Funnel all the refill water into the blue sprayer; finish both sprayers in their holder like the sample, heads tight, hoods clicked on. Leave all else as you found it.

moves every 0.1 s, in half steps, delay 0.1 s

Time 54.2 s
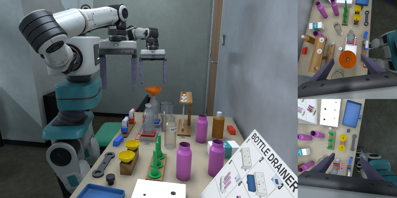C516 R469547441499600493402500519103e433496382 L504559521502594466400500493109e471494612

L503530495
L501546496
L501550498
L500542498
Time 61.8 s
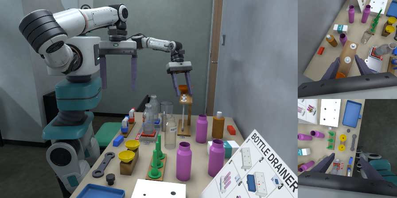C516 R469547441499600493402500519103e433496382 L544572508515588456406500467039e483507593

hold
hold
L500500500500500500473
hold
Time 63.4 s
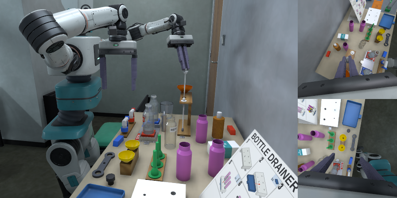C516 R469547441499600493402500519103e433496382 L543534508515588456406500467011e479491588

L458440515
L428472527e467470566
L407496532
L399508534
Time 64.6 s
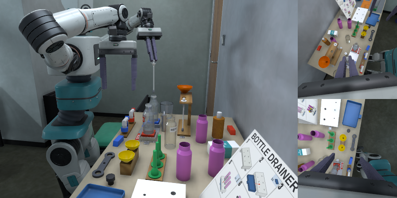C516 R469547441499600493402500519103e433496382 L505529521516588456406500467011e462484618

hold
hold
L500516500
L500538500
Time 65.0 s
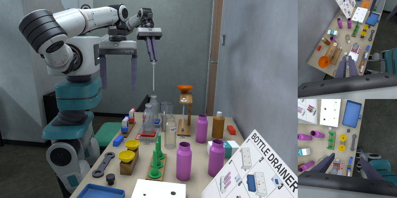C516 R469547441499600493402500519103e433496382 L505530521515588456406500467011e462484618

L502566501
L500588502
L500598500
L500598500e510530506
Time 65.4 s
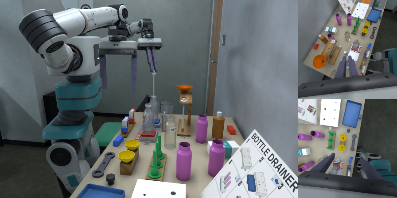C516 R469547441499600493402500519103e433496382 L505548521515588456406500467011e464491620

L500596500
L498592500
L498576500
L500556500
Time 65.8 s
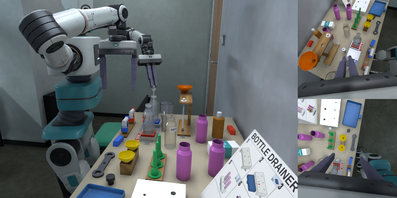C516 R469547441499600493402500519103e433496382 L505567521515588456406500467011e467498621

L500536500
L500522500
L500512500
hold
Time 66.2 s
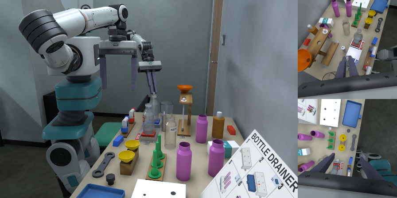C516 R469547441499600493402500519103e433496382 L505573521516588455406500467011e468500620

hold
R500500500500500500460 L498504500500500502524
R500500500500500500460
R500500500500500500460
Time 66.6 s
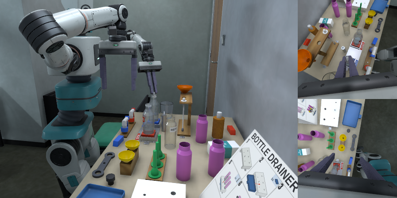C516 R469547441499600493402500519088e433496382 L505573521515588455406500467011e468500620

R500500500500500500474
hold
hold
R502498501 L502496500
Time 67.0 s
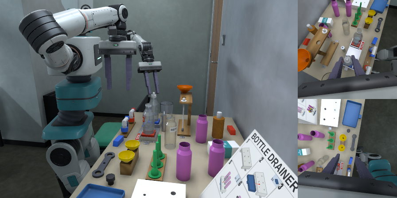C516 R469547441499600493402500519062e433496382 L505573521515588456406499467035e468501620

R506494509 L502482500
R512492522 L502468501
R520514545 L509454512500498500500
R527542565 L519446526500496500500e481478513
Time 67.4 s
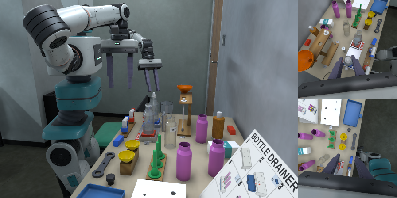C516 R472549448499600493402500519062e437491385 L506565523515588456406500466035e466499621

R525562574 L540460550500492500500
R521570575500500500500e568460555 L557480568500486500500
R515574577e571468560 L565494578500484500500
R507576577e572480564 L566502582502482500500
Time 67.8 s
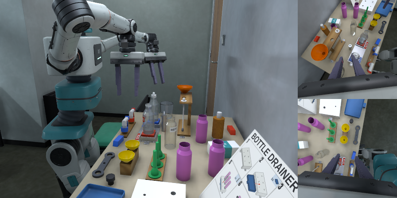C516 R476562462498600492402500519062e453482398 L517561536519588457409500458035e461498627

R496576575e571488569 L566506580502482500500
R488576573e571494575 L564508581500484500500
R481576573e570502581 L563506579500484500500
R475576570e566508588 L560506573500486498500
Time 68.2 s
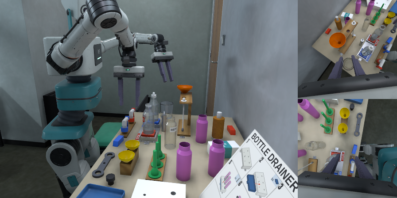C516 R473580480498600492402500519062e469481415 L532562555525588460416499446035e459502630

R468574568 L545504555500490498500
R467568564 L528504536
R473550548 L514500515
R481532532 L505500503502500500500
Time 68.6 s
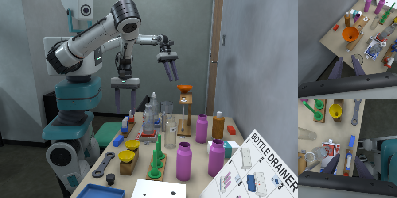C516 R468592491499600492402500519062e480484435 L538563562526588461417499444035e458503631

R489516515
hold
hold
hold
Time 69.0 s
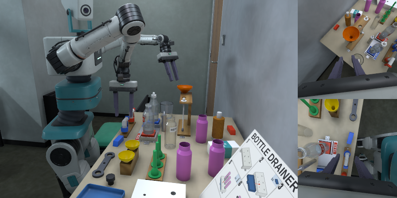C516 R466594493499600493402500519062e482486437 L538563562526588461417500444035e459503631

hold
R500512500
R499528502
R499548502
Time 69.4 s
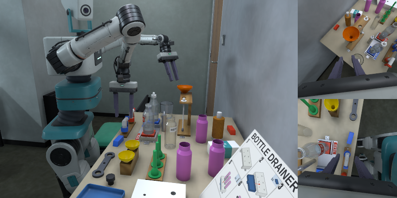C516 R466597494499600493402500519062e483487439 L538563562526588461417500444035e459503631

R500562502
R500562502e520534528
R500554500e515530525
R500538500
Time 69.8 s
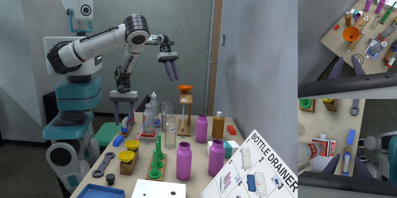C516 R466610494498600492402500519062e487495444 L538563562526588461417500444035e459503631

R498524500 L500500500
R500510500
R500504500
hold
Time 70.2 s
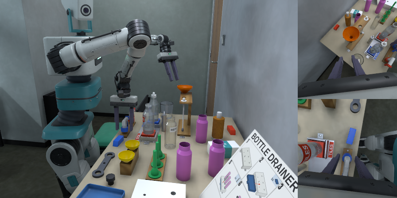C516 R466614494499600493402500519062e488497446 L538563562526588461417500444035e459503631

hold
hold
R500498500500500500460
R500498500500500500460
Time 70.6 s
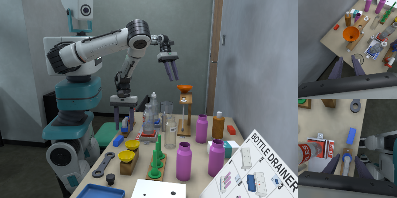C516 R466613494499600493402500519062e488497445 L538563562526588461417500444035e459503631

R500500500500500500460
hold
hold
R500500500500500500460
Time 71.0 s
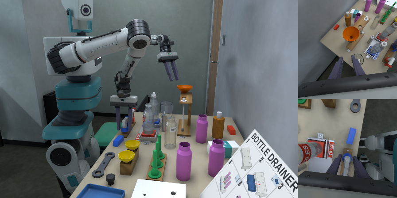C516 R466613494499600493402500519036e488497445 L538563562526588461417500444035e459503631

R500500500500500500490
R500500500500500500490
R500490500500500500490
R500476500
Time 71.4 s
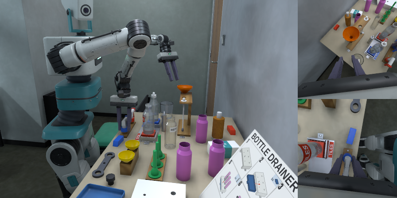C516 R466613494499600493402500519036e488497445 L538563562526588461417500444035e459503631

R503454503500496500500
R509432510500490500500
R518422522500468502500
R530426536503436505500
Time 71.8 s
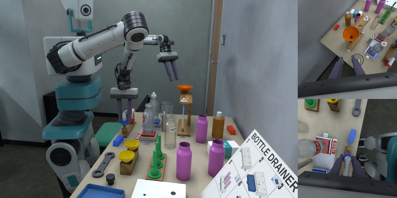C516 R468599496499600493400500507036e484489441 L538563562526588461417500444035e459503631

R541432547503414505500
R546438552503404505500
R545444555503400505500e503502514
R545446557505400503500e505504519
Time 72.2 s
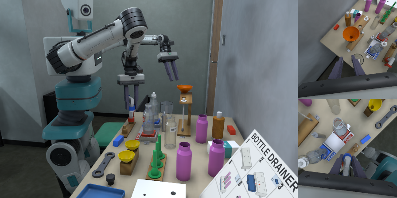C516 R477585507499600495419496442036e484488442 L538563562526588461417500444035e459503631

R547444556504400501500e506506523
R547446556504400501500e509512527
R547448556505400503500e510516531
R549448556504400501500e507512537
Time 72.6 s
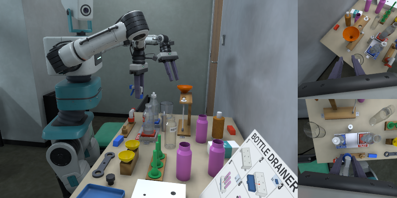C516 R488573519499600498480498402036e486491447 L538563562526588461417500444035e459503631

R550452558504408499500
R548460558504420499500
R539478548501442498500
R526502530501470498500
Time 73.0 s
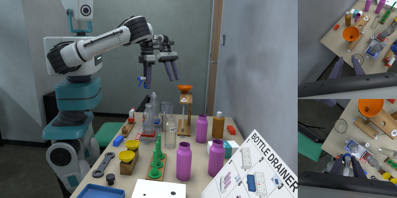C516 R498565531499600500537500407036e487494457 L538563562526588461417500444035e459503631

R514512515501490498500
R505508505
R502502501500500500500
R500500500
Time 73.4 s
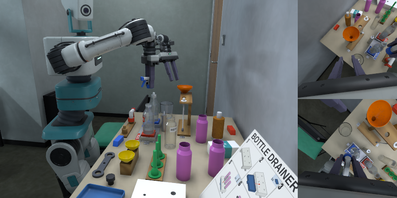C516 R500566533500600500542500409036e487495459 L538563562526588461417500444035e459503631

hold
hold
hold
R505500488
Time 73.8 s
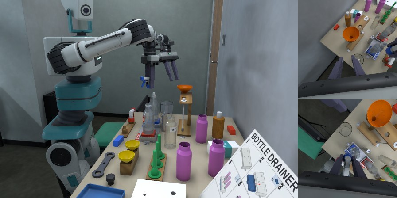C516 R500566533500600500542500409036e487495459 L538563562526588461417500444035e459503631

R510502475
R515506461
R517512454500500498500
R515520463
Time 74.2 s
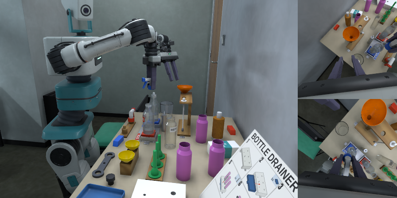C516 R503568525501600500541500409036e488496452 L538563562526588461417500444035e458503631

R511526477
R503526489500500500500
R501524496
R501522498
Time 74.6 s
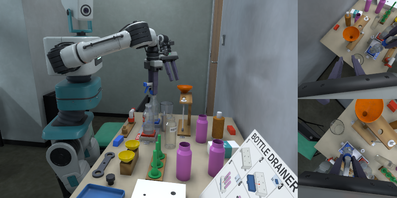C516 R504573522501600500541500409036e488498449 L538563562526588461417500444035e459503631

R500520500
R500522500
R500526498
hold
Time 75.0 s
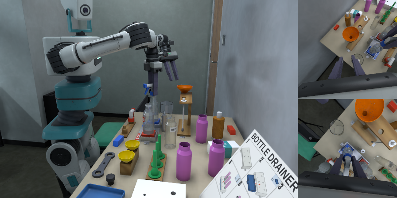C516 R504574522503600501541500409036e488499448 L537563562526588461417500444035e459503631

hold
R500512498e500502502
R500500500e499494502
R500498500
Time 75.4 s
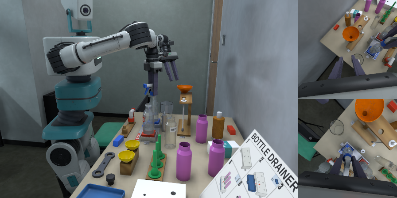C516 R504574522502600501541500409036e488498449 L538563562526588461417500444035e459503631

hold
R500504502
R500512502
R500516500
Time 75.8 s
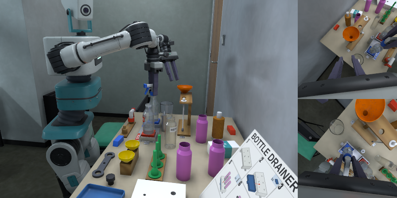C516 R504575523501600500541500409036e489499449 L538563562526588461417500444035e459503631

R500516500
R500510500
hold
hold
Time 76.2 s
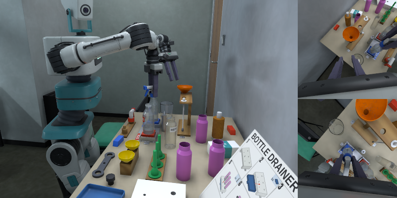C516 R504576523502600500541500409036e489499449 L538563562526588461417500444035e459503631

hold
R500506500500518502500
R500506500500540502500
R500508500500568502500
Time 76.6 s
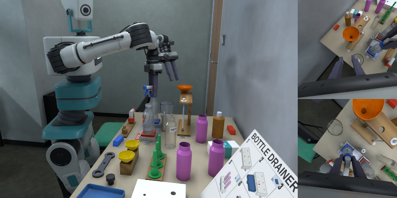C516 R504576523502600500522500402036e489499449 L538563562526588461417500444035e459503631

R500508502500590500500
R499508502500602500500e494482510
R500508502500606502500e494482510
R500508502502606501500e494482510
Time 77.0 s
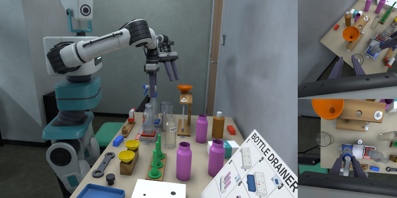C516 R504576523502600499458500409036e487495451 L538563562526588461417500444035e459503631

R500508502502608501500
R501508504502608501500
R503506503502606501500
R503506503502606500500
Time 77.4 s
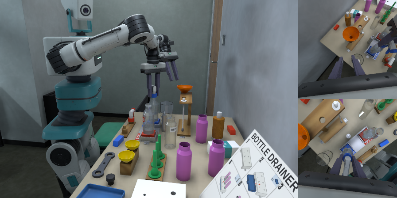C516 R504576523501600498406500466036e486491453 L538563562526588461417500444035e459503631

R503506503502608500500e492480508
R503508503502608500500
R503506503502608500500
R502508501502606500500
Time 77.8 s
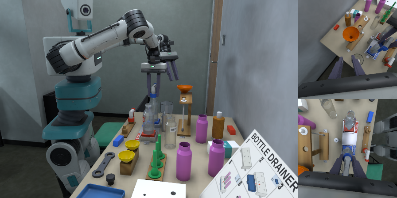C516 R504577523499600498410500544036e484487456 L538563562526588461417500444035e459503631

R504508501501606498500e487476507
R502508501501608498500e484472510
R504506501501608498500e485474512
R504506499501606498500
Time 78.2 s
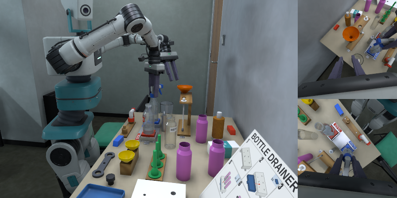C516 R504577523498600499468500595036e481482458 L538563562526588461417500444035e459503631

R502506500500606498500
R502506500500608498500
R502506500500608498500
R502506500500608498500e476468527
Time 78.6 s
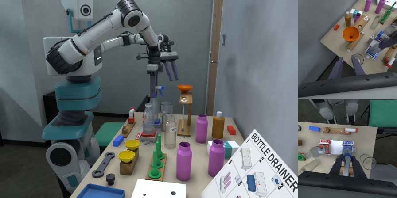C516 R504577523498600501554500584036e478477461 L538563562526588461417500444035e459503631

R501506498500606498500
R501506498500606498500e482480519
R500506498498600499500
R500506498498578499500
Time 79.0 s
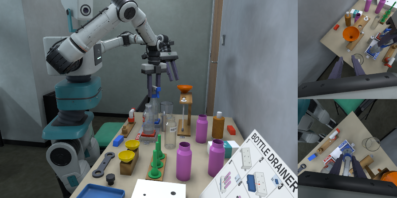C516 R504577523499600502595500532036e473471465 L538563562526588461417500444035e459503631

R500506498498554500500
R500506498498528500500
R500506498498510500500
hold
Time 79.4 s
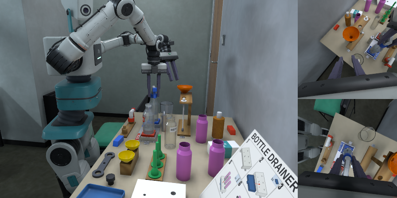C516 R504577523500600502600500508036e472470467 L538563562526588461417500444035e459503631

hold
R500504498498500500540
R500504498498500500540
R500502498498500500540
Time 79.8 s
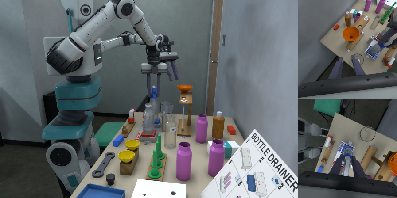C516 R504577523500600502600500507036e472470467 L538563562526588461417500444035e459503631

R500500498498498500540
R500500500500484500540
R500500500500466500540
R502500500500440500540
